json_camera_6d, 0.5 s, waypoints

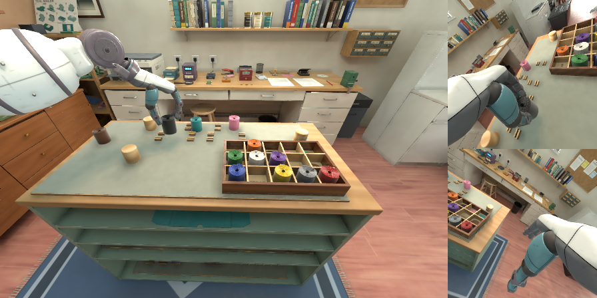R 579 -52 225, 0 79 61, 7 -61 79, 119, tips 21 -14 152, 30 130 154, 6 130 155. L -202 -118 600, 1 78 62, -72 44 -53, 47, tips 21 -22 153, 30 -89 155, 6 -89 154. Base. Head 4 38. Camera 432, 0 -79 -61
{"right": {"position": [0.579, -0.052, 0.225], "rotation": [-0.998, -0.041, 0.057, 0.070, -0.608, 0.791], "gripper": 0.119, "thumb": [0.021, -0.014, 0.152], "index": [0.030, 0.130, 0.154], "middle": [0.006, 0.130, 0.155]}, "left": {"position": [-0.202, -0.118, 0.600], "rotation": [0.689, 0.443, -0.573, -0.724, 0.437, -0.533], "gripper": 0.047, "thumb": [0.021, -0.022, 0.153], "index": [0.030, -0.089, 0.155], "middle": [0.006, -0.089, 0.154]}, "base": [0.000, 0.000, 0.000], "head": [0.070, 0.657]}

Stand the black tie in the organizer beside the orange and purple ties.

{"right": {"position": [0.579, -0.052, 0.225], "rotation": [-0.998, -0.043, 0.055, 0.070, -0.609, 0.790], "gripper": 0.119, "thumb": [0.021, -0.014, 0.152], "index": [0.030, 0.130, 0.154], "middle": [0.006, 0.130, 0.155]}, "left": {"position": [-0.009, -0.103, 0.582], "rotation": [0.688, 0.443, -0.575, -0.725, 0.441, -0.529], "gripper": 0.032, "thumb": [0.022, -0.032, 0.152], "index": [0.030, -0.082, 0.154], "middle": [0.006, -0.086, 0.153]}, "base": [0.000, 0.000, 0.000], "head": [0.067, 0.657]}
